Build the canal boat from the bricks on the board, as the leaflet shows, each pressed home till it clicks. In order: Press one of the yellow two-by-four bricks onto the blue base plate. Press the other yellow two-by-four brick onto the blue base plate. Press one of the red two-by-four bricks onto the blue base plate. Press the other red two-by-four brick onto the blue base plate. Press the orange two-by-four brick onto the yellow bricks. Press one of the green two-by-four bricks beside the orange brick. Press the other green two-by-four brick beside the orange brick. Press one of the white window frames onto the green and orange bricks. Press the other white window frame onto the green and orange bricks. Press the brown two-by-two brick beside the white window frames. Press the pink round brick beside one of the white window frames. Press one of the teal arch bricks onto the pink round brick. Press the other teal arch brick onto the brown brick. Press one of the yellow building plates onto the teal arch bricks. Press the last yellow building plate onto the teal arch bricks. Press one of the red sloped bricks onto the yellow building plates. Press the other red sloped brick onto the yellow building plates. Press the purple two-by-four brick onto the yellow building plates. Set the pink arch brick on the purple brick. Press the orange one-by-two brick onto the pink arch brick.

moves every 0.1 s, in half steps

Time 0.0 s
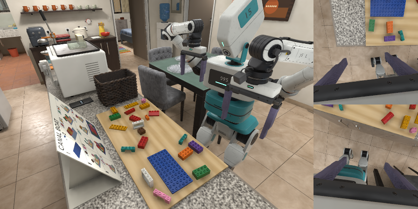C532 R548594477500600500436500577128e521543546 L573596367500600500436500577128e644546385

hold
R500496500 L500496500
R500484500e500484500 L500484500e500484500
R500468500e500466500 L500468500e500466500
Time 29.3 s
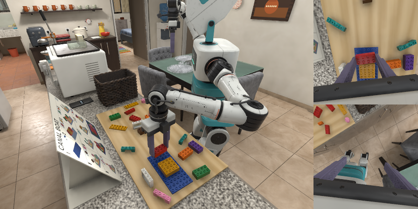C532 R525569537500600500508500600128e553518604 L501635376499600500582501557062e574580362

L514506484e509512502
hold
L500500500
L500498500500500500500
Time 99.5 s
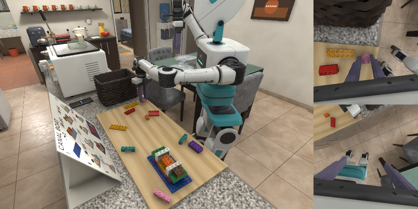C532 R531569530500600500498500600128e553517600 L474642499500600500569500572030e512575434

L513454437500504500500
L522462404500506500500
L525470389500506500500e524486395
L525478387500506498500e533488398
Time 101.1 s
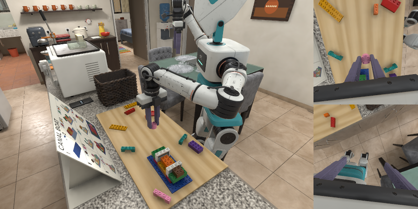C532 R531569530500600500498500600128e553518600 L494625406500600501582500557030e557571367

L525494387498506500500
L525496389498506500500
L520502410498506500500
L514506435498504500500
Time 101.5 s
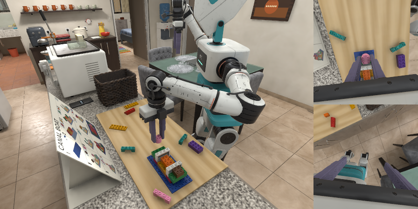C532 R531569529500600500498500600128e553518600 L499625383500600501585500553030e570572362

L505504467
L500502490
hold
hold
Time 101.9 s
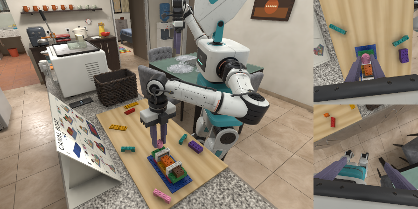C532 R531569530500600500498500600128e553518600 L500626378500600500585500552030e572573362

L500512502
L500522502
L500526500
L500524500
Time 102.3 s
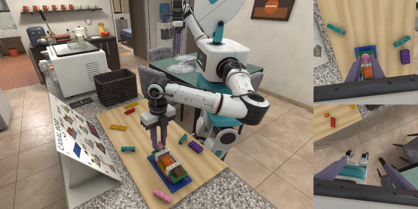C532 R531569530500600500498500600128e553518600 L500629378500600500585500552030e572573362

L502516500
L502510498
L500506498
L500506498
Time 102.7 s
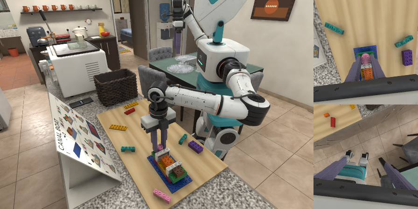C532 R531569530500600500498500600128e553518600 L500632378500600500585500552030e573574362

hold
hold
hold
hold
L502508500
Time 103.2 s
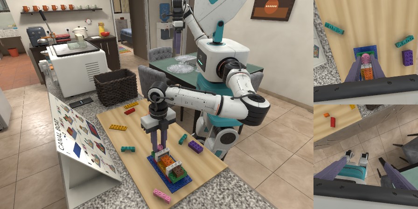C532 R531569530500600500498500600128e553518600 L500632378500600500585500552030e573574362

L502514500
L502516500
L502516500
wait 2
L502506500
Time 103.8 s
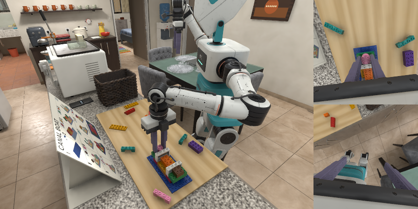C532 R531569530500600500498500600128e553518600 L500633378499600500585501552030e573574362

L502502500
hold
L500500500
hold
L500500500
L500500500500500500540
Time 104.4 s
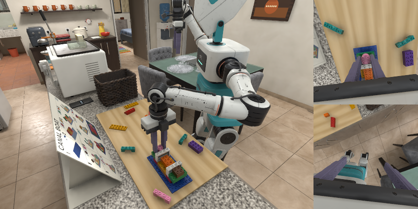C532 R531569530500600500498500600128e553518600 L500633378500600500585500552030e573574362

L500500500500500500540
L500500500500500500540
L500500500500500500536
hold
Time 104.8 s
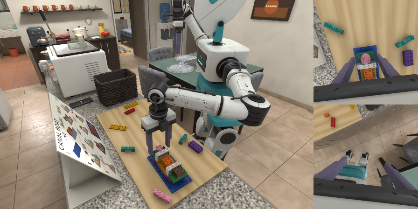C532 R531569530500600500498500600128e553518600 L500633378500600500585500552078e573574362

hold
L500496500
L502474502
L510454511500496500500
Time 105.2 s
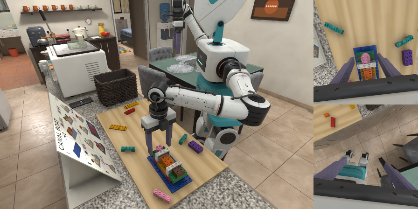C532 R531569529500600500498500600128e553518600 L500631378500600500585500552078e573574362

L536462537500484500500
L564484561500472500500
L578504571500468500500
L580520573502468500500
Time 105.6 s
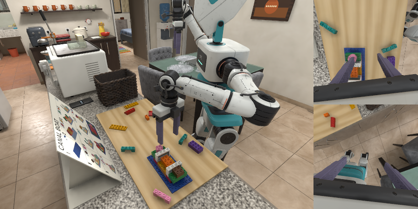C532 R531569530500600500498500600128e553518600 L510626387499600499577501564078e580573361

L576534573502468498500
L571542568502468498500
L554544550502476498500
L535542533502486500500
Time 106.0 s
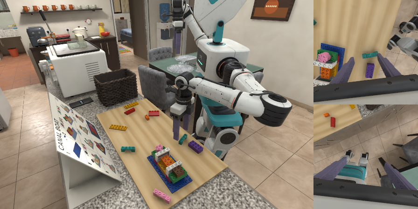C532 R531569530500600500498500600128e553518600 L527634403499600499559501581078e588574360

L517528518504494499500
hold
hold
hold
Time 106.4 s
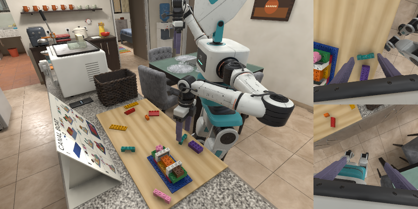C532 R531569530500600500498500600128e553518600 L529638405500600500556500583078e590574360

L500518500
L500536498
L502534498
L500520500
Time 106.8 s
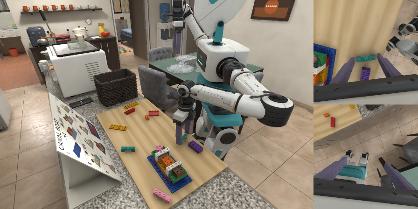C532 R531569529500600500498500600128e553518600 L529644405500600501556500583078e590574360

L500508502
L500502500
hold
hold
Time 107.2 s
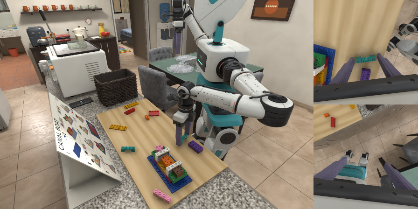C532 R531569530500600500498500600128e553518600 L529645405500600501557500582078e590574360

L500500500498498500460
L500500500498498500460
L500500500500500500460
L500500500500500500460
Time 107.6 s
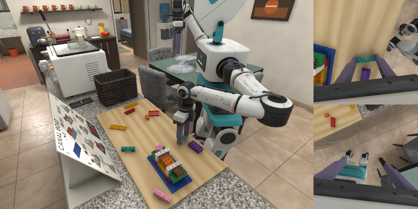C532 R531569530500600500498500600128e553518600 L529645405500600500556500583063e590574360

L500496500500500500490
L497472496500502500490
L490446489500504500490
L473434468500514500500
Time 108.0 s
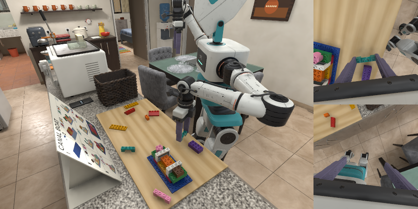C532 R531569530500600500498500600128e553518600 L528639404499600500557500582062e590574360

L453432447500522498500
L439442431500528498500
L434454423500530500500
L431466420498532502500
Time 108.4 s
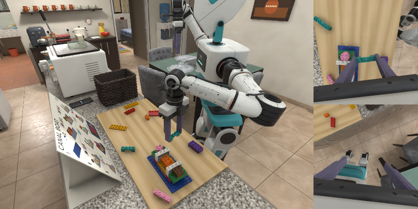C532 R531569530500600500498500600128e553518600 L514625388500600501574499567062e583573360

Re498500500 L431476420498532502500e456490505
L441490432498528500500
L456500448496520503500
L478508473496510503500
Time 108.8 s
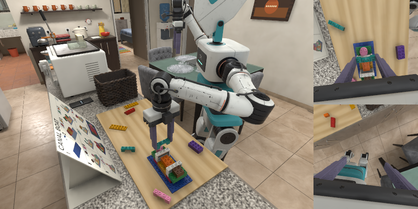C532 R531569530500600500498500600128e553518600 L503623375500600501585499552062e575572361

L493504491
L500502498498500500500
hold
hold
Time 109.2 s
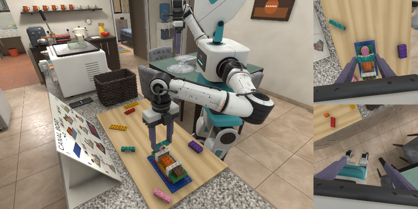C532 R531569530500600500498500600128e553518600 L502623374500600500585500552062e575572361

L503510495
L505518491
L505518491
L501514496
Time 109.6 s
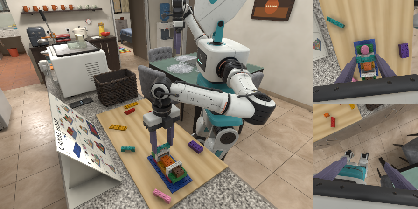C532 R531569529500600500498500600128e553518600 L503626373500600500585500552062e576572361

L500512500
L500510502
hold
hold
L500506500
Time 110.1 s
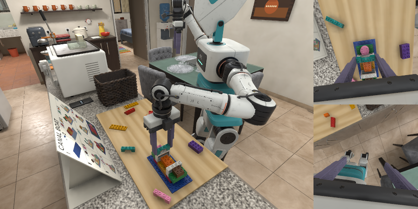C532 R531569530500600500498500600128e553518600 L503628373500600500585500552062e576573361

L500510500
hold
L500508500
hold
hold
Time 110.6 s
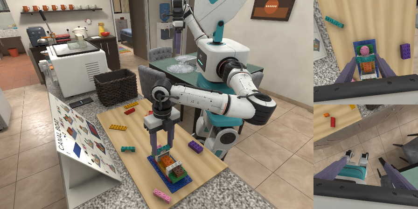C532 R531569530500600500498500600128e553518600 L503629373500600500585500552062e577573361

L500504500
L500502500
hold
hold
L500502500500500500515
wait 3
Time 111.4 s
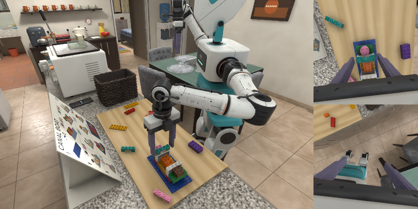C532 R531569530500600500498500600128e553518600 L503629373500600500585500552077e577573361

hold
hold
L496484501500502500500
L490460504500504500500
L464460516500516500500
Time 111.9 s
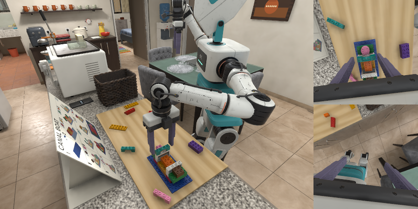C532 R531569529500600500498500600128e553518600 L503626373500600500586500551077e575572361

L426484532500532500500
L401510542500542498500
L393528543500544500500
L397538542500544502500e406498545
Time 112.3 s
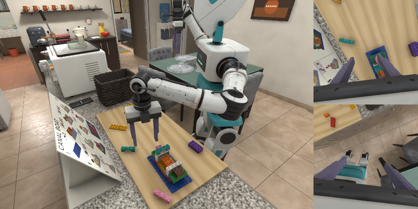C532 R531569530500600500498500600128e553518600 L486624380501600500596499529077e555572368

L401548542500544502500
L414550533498536502500
L441552523498526502500
L467538511498514502500
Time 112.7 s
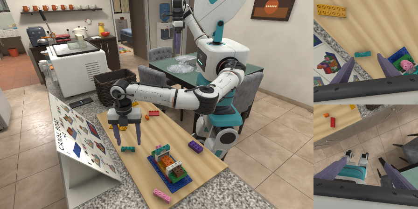C532 R531569530500600500498500600128e553518600 L467634389501600500600499500077e539574378

L486520502500506502500
L496504501
L500500500
hold
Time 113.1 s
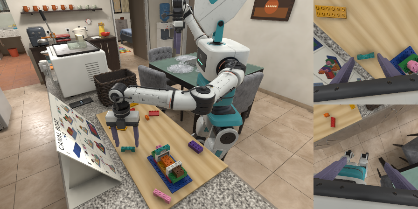C532 R531569530500600500498500600128e553518600 L464638390500600500600500495077e538575379

L500510500
L500528500
L500536502
L500526500
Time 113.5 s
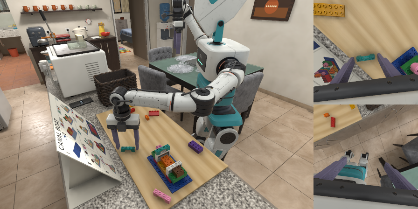C532 R531569530500600500498500600128e553518600 L464642390500600500600500495077e538577379

L500514500
hold
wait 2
L500500500500500500460
L500500500500500500460
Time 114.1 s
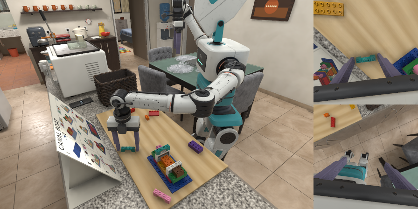C532 R531569530500600500498500600128e553518600 L464645390500600500600500495077e538577379

L500500500500500500460
L500500500500500500460
L500500500500500500490
L500500500500500500490
L502486500500500500490
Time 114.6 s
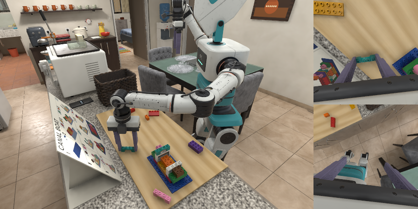C532 R531569530500600500498500600128e553518600 L464645390500600500600500495062e538577379

L504460497500498500500
L517436489500494500500
L539424476500486500500e535466474
L559428463500480500500
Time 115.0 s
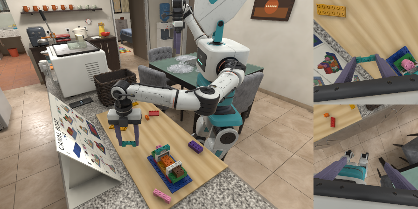C532 R531569530500600500498500600128e552518600 L466635388500600500600500499062e542573376

L574440452500476498500
L581452447500472498500
L585462444502470498500
L586470444502470498500
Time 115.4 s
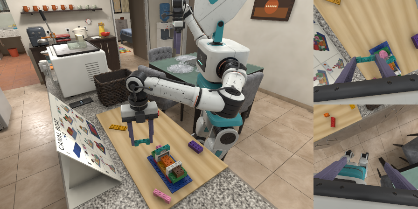C532 R531569530500600500498500600128e553518600 L483622377499600500598501518062e558570367

L588478444500470498500
L588486442500470500500
L588494442500468500500
L579506449500472498500
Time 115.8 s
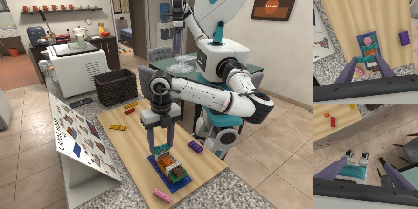C532 R531569530500600500498500600128e553518600 L504618363499600500590501543062e577572361

L557518463500480498500
L533520479500490498500
L513512492500496498500
hold
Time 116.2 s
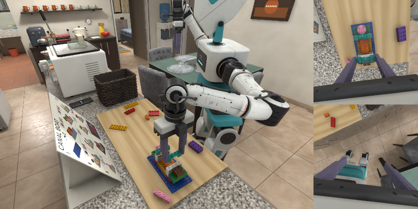C532 R531569529500600500498500600128e553518600 L513621358500600500585500552062e585573360

hold
L500500500
L501508496
L504522489
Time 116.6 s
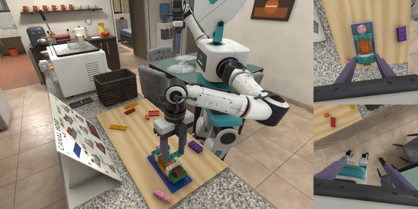C532 R531569530500600500498500600128e553518600 L513621358500600500585500552062e585573360

L506528487
L503526493
L500520500
L500514500
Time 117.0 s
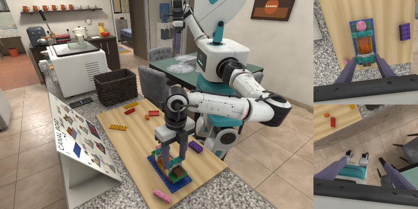C532 R531569529500600500498500600128e553518600 L514627356500600500585500552062e587573360

L500508500
hold
hold
L500506500
L500510500
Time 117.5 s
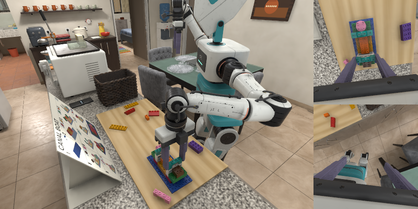C532 R531569530500600500498500600128e553518600 L514628356500600499585500552062e587573360

hold
L500508500
hold
hold
L500504500
L500502500
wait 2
L500502500500500500540
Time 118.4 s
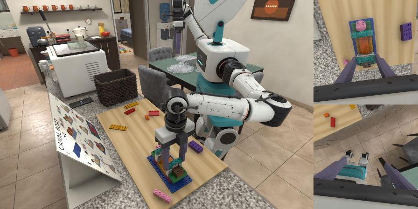C532 R531569530500600500498500600128e553518600 L514629356500600500585500552062e587574360

L500502500500500500540
L500502500500500500540
L500500500500500500533
hold
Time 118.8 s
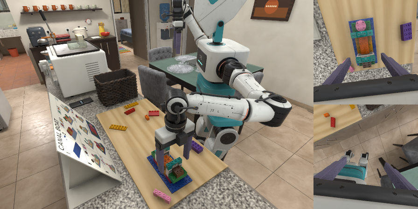C532 R531569530500600500498500600128e553518600 L514629356500600500585500552102e587574360

hold
hold
hold
hold
hold
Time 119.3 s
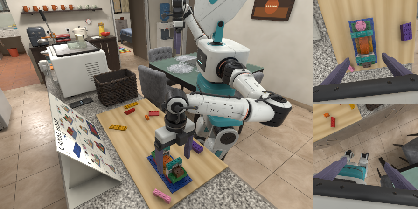C532 R531569530500600500498500600128e553518600 L514629356500600500585500552110e587574360

L498488502500496500500
L493464507500492500500
L474460528500476500500
L448478557500450500500
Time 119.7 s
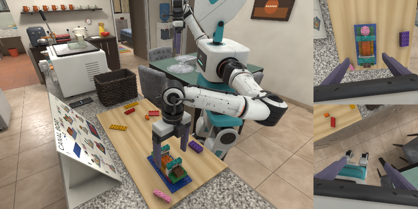C532 R531569529500600500498500600128e553518600 L510622360500600500577500564110e584573360

L429494576500434500500
L423504581502430500500e423488514
L425508578502428500500e424484520
L427508578500428500500e424492522
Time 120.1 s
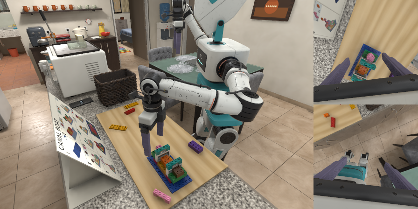C532 R531569530500600500498500600128e552517600 L493623377501600500534500594110e567571363

L425510578500428502500e421498528
L425514580500428502500
L425512580500428500500
L425514580500428500500
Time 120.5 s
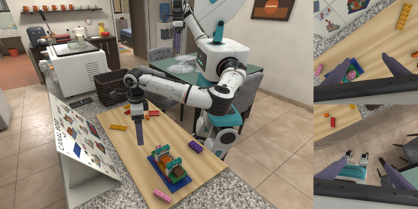C532 R531569529500600500498500600128e553518600 L477626395501600500480500598110e549570371

L425516578500430502500
L425516578500430502500
L425518578500428502500e428496568
L425520578500428502500
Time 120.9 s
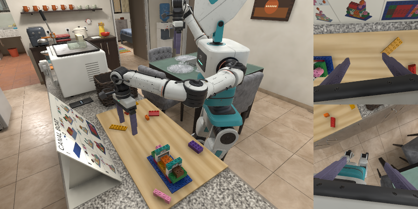C532 R531569530500600500498500600128e553518600 L461630413501600500433501574110e532571385

L425522578500428502500
L427526580500430502500
L434530569500438502500
L449532552500452502500
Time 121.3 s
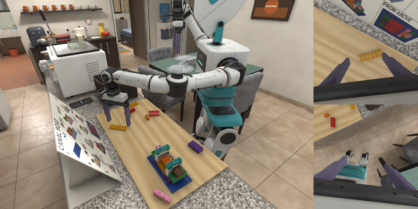C532 R531569530500600500498500600128e553518599 L446636429501600500406501533110e519572405

L470526531498470502500
L487512510
L496502499500498502500
L500500498
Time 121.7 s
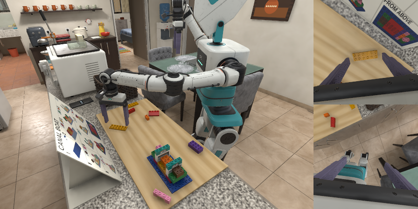C532 R531569529500600500498500600128e553518600 L443638431500600500403500524110e516574412

hold
hold
L502524500
L504546499
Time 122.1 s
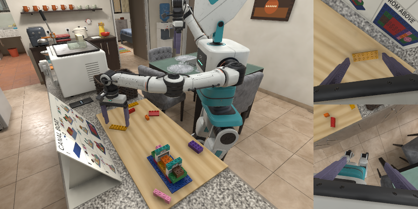C532 R531569530500600500498500600128e553518600 L444642432500600500403500525110e516575411

L502542500
L500524500
hold
L500502500
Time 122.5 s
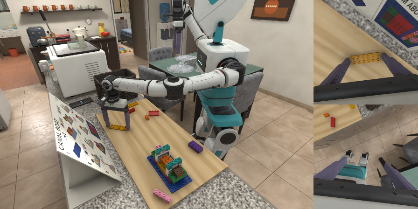C532 R531569530500600500498500600128e553518600 L444646431500600500403500525110e516578411

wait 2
L500500500500500500460
L500500500500500500460
L500500500500500500460
hold
L500500500500500500460
L500500500500500500490
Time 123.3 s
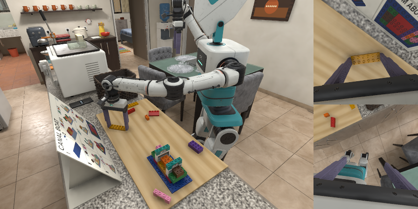C532 R531569530500600500498500600128e553518600 L444646431500600500403500525095e516578411

L504486497500502500490
L509462491500504500490e505478483
L524444472500508500500e516468457
L547442448500516498500e537472427
